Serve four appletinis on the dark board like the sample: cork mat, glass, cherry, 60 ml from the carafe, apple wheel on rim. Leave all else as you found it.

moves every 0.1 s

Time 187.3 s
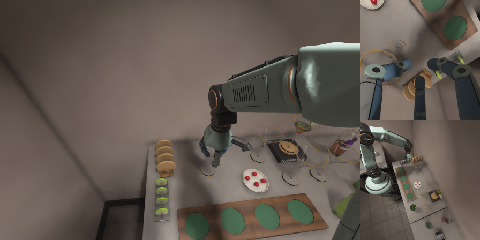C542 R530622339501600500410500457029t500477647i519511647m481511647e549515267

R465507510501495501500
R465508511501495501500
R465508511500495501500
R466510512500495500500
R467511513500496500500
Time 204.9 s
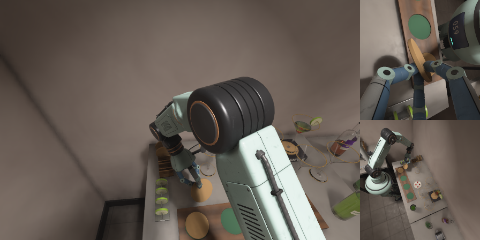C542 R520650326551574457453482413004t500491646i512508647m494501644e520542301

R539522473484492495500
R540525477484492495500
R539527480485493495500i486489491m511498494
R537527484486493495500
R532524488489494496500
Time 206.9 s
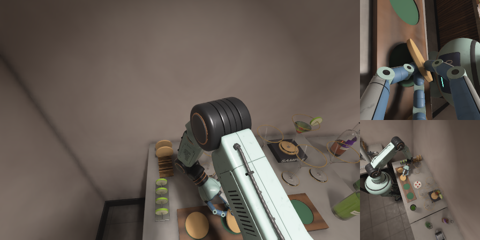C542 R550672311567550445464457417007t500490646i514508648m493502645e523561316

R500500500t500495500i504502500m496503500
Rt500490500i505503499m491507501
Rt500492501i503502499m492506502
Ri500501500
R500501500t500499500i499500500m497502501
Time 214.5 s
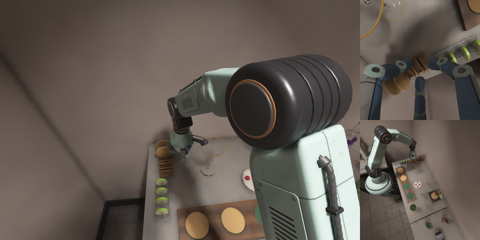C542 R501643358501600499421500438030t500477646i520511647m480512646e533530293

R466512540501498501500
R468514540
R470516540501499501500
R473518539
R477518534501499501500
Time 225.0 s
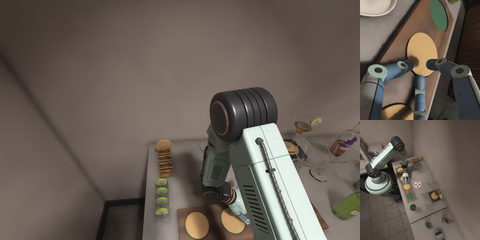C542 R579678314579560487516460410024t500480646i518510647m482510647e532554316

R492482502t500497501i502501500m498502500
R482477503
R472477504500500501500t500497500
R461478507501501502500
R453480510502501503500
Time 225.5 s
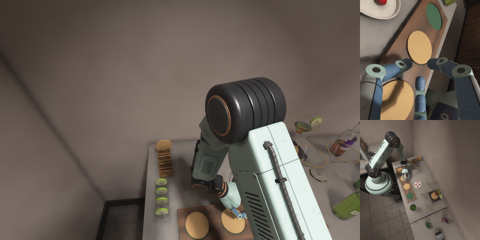C542 R567667316578562488516461409030t500477647i519511647m481512647e527544306

R451483513502500503500
R451484516502500503500
R451484519502501504500
R452486522502501505500
R454488526503501506500
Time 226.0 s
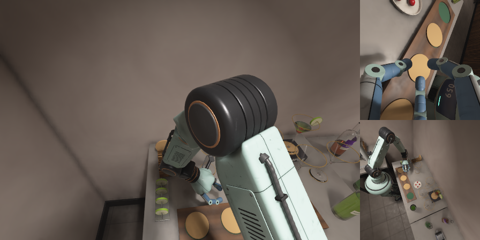C542 R540658324573567490518466408030t500477647i520511647m481512647e519540298

R457489529503500506500
R459489532504500507500
R460490534504501507500
R462491536505501508500
R463492537505500509500
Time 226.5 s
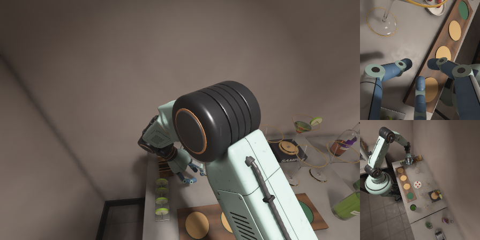C542 R517652342564577494521475405030t500477647i520511647m481512647e515543298

R466493536505500509500
R469494534505501508500
R469495536506501509500
R467495538507500510500
R466497540507500511500
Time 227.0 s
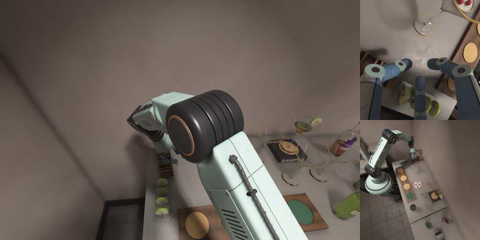C542 R498649361550587501523488403030t500477647i520511647m481512647e511550302

R465500541507501511500
R467504541507501511500
R468507542508500512500
R472511539507500512500
R477513535506501510500
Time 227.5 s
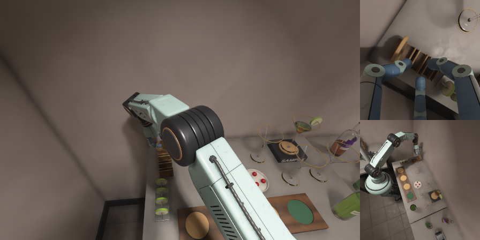C542 R479651384531594512522505403030t500477647i520511647m481512647e507564310

R484513526505500508500
R490510517504500505500
R496505508
R499502503501500501500
hold
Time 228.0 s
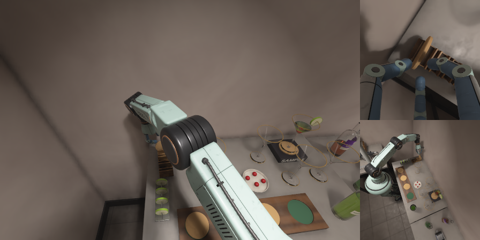C542 R474655392524596516521511403030t500477647i520511647m481512647e506572313

hold
R502507500
R504513500
R505518500
R505519500501500501500
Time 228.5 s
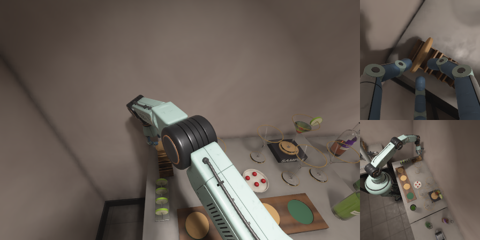C542 R475660392523596516521511403030t500477647i520511647m481512647e506573314

R504516500
R503512500
R502507500
hold
hold
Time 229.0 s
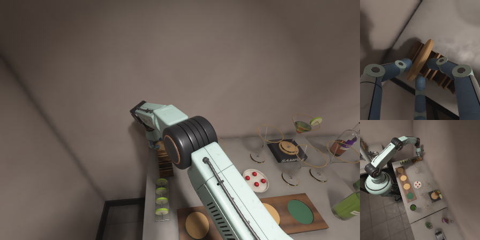C542 R476665392523596517521513403030t500477647i520511647m481512647e507574314

Rt500505500i495497500m505497500
hold
Rt500505500i495497500m505496500
Rt500505500i495497499m505496499
Rt500505500i495497499m505497499
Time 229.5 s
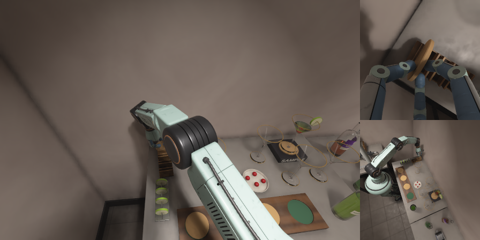C542 R476665392523596517521512403015t500484647i513507647m487507647e507574314

Rt500505500i495497500m505497500
Rt500500499i496498500m504498500
Rt500499500i495497500m499500500
Ri495496499m499500499
Ri495496500
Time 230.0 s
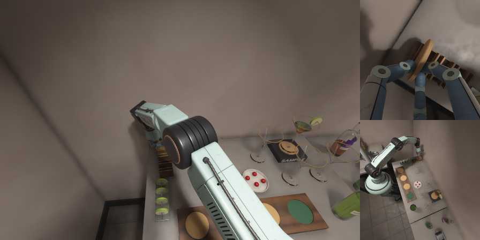C542 R476665392523596517521512403010t500483647i507505647m489506647e507574314

Rt500506497i496497497m506496497
Rt500510495i492495494m511493495
Rt500513494i489492491m515492492
Rt500511495i488492491m512493493
hold
Ri489492492
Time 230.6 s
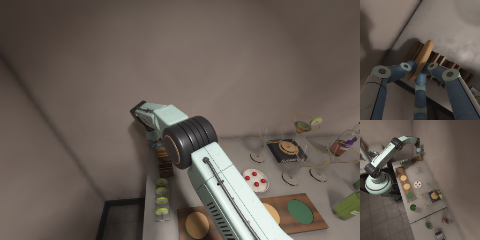C542 R476665392523596517521512403004t500485646i505504646m494505645e507574314

hold
R500499500
R500491500
R500480500500501499500
R502469499
R504461497500502499500
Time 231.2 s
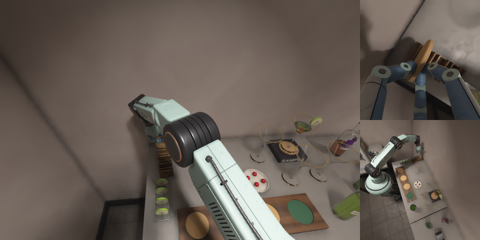C542 R477655392524596517520513403004t500485646i505504646m494505645e508570313

R512456492502505498500
R519454487504507497500
R524455483505509497500
R527458481505510496500
R530461480506511496500
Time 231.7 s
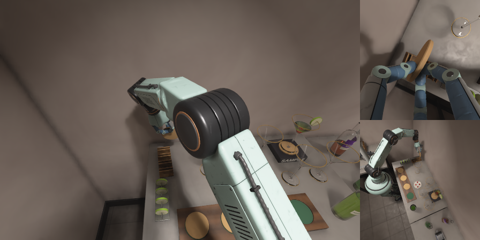C542 R489632384531593521506520402004t500485646i505504646m494505645e514549304

R533464479507512496500
R536467477507513495500
R538472476507514495500
R541478476507514495500
R542483475507515494500
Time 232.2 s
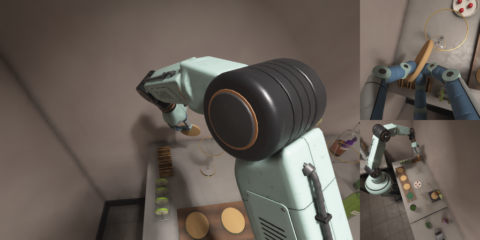C542 R510617371544587525485534407004t500485646i505504646m494505645e525531290

R544489474508516494500
R545494474509516494500
R546499474508516494500
R546503474508516494500
R547507474509516494500
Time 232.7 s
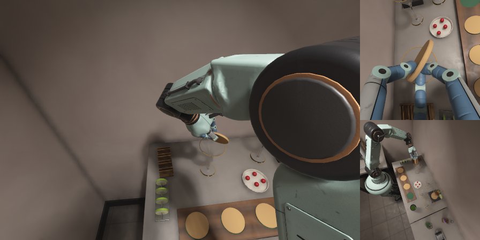C542 R535615357559577523464551422004t500485646i505504646m494505645e535522280

R546510475509516494500
R546513475508516494500
R545515476508516494500
R544518477509516494500
R544520478508516494500
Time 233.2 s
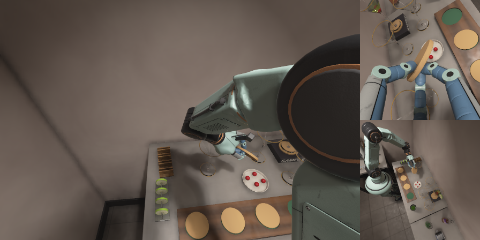C542 R560623344572567516450567445004t500485646i505504646m494505645e540520278

R544522478508515495500
R543523478508515495500
R541525479508515495500
R541527480508514495500
R541529481508514495500
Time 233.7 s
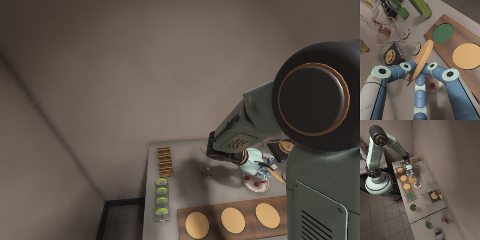C542 R584636333581559505445578471004t500485646i505504646m494505645e544524286

R540530481508514495500
R539532481508513495500
R538533482507512496500
R537535483507512496500
R535535484507511496500
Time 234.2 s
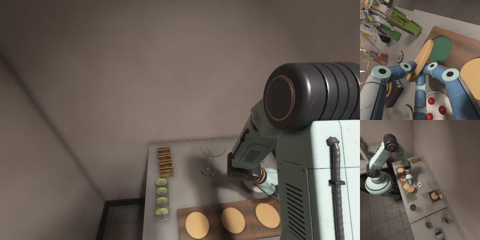C542 R605654323585552493447585496004t500485646i505504646m494505645e551536304

R532533485506510496500
R528530487505509497500
R521523491504506498500
R513515494502504499500
R506508497
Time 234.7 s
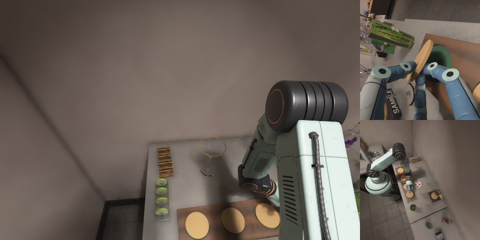C542 R617666318586550485451587508004t500485646i505504646m494505645e560549315

hold
hold
hold
R503505500501500500500
R505510500
R506511500500499500500
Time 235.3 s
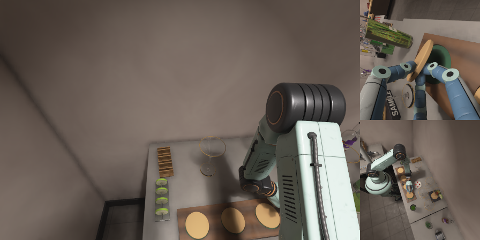C542 R618669318586550485451587509004t500485646i505504646m494505645e562552317

R505509500
R504506499
R503504500
R502502500t500507497i494495495m506496496
Rt500500499i504501499m496501500
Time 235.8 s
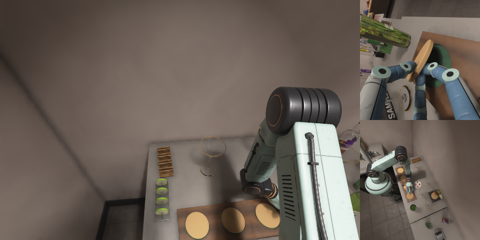C542 R620672318586550486451587508004t500485646i506505646m494505645e564555319

Rt500496500i511505500m490505501
Rt500495500i512505501m489505502
Rt500496501i511505502m490504502
Ri504502501m496502501
hold
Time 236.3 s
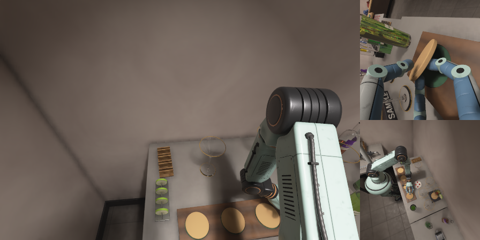C542 R620672318586550486451587508025t500480647i518510646m482510647e564555319

R500501500
R498505500t500501500
R496510500
R494512501500500501500
R492511502501500503500
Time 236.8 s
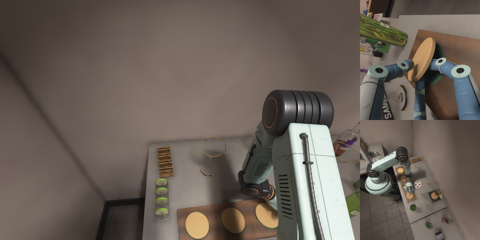C542 R619675318585550486451587508025t500480647i518510646m482510647e563558320

R489507502501500505500
R487502503501500507500
R488500503501500507500
R491500502501500506500
R496501501501500504500
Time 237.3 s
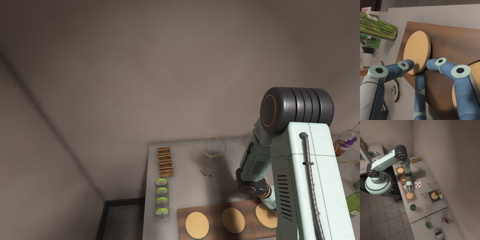C542 R613677319580559487442581510025t500480647i518510646m482510647e560555319

R501502500
R504502499
R506500499
R505500499
R503500500
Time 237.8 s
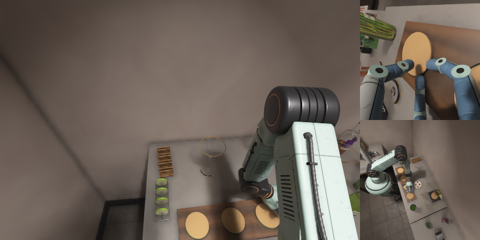C542 R614678319579560487441580510025t500480647i518510646m482510647e562554318

R501500500
hold
hold
R498493500
R496485501t500494500i504503500m495503500
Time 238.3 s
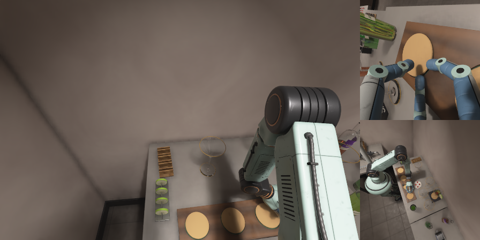C542 R614677319579560487441580510025t500480647i518510646m482510647e562553318

R494478502t500482500i515509500m485509500
R494476501t500474500i524514500m476514500
R496479500t500468500i531517500m470517500
R499485500t500465499i531518499m469518499
R501492500t500476499i521512499m479512499
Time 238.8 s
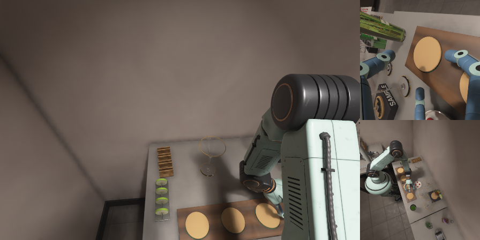C542 R612666319579560488440580510101t500441648i551529647m450529648e560544311

hold
R500500500
hold
hold
B499499500
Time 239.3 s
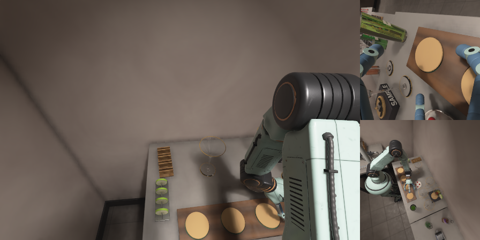C542 R612665319579560487441580510125t500429647i561535646m439535647e560543310

B495494500
B490486500
B485478500
B481473500
B478469500
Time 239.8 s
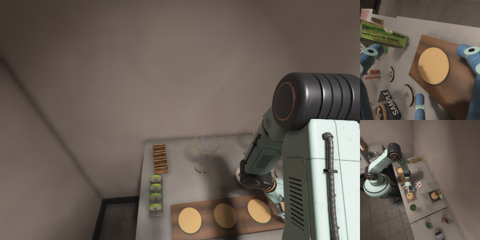C542 R612665319579560487441580510125t500429647i561535646m439535647e560543310

B478469500
B479471500
B482475500
B487481500
B492488500
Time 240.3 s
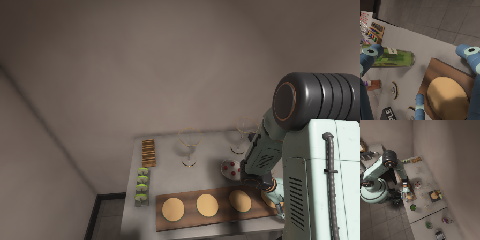C542 R612665319579561487440580510125t500429647i561535646m439535647e559543311

hold
hold
hold
hold
hold
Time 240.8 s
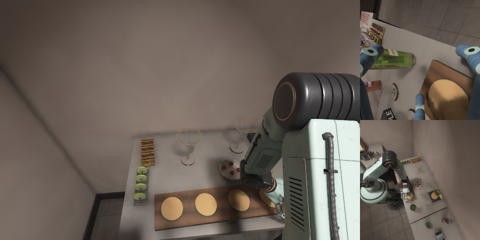C542 R612665319579560487441580510125t500429647i561535646m439535647e560543310

R502491500500500501500
R503480501501501503500
R506468502502502505500
R511460504502502506500
R515455508502502508500
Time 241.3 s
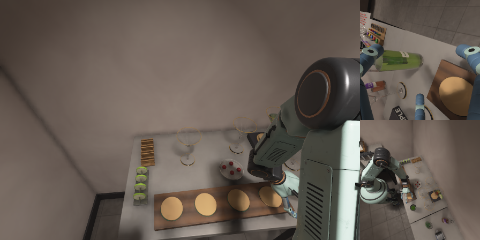C542 R615653320574566487436575513125t500429647i561535646m439535647e562531298

R519452513503503510500
R524456517504503511500
R528460522504503513500
R530465528504504515500
R531472532505504516500
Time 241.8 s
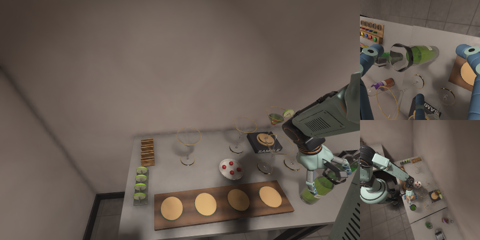C542 R627631331556582488421557522125t500429647i561535646m439535647e567520280

R530479536505504516500
R529484539505505517500
R527490541505505517500
R525496542506504517500
R522504543506504516500
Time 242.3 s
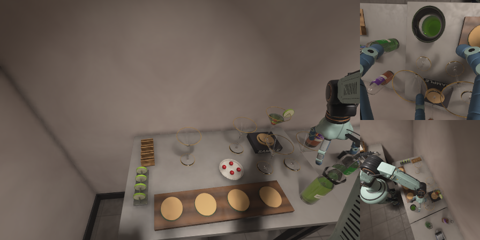C542 R641623352527596492410528534125t500429647i561535646m439535647e581530290

R520510544506504516500
R517516541506504514500
R514519536505503512500
R509517526503502509500
R505512517502502505500
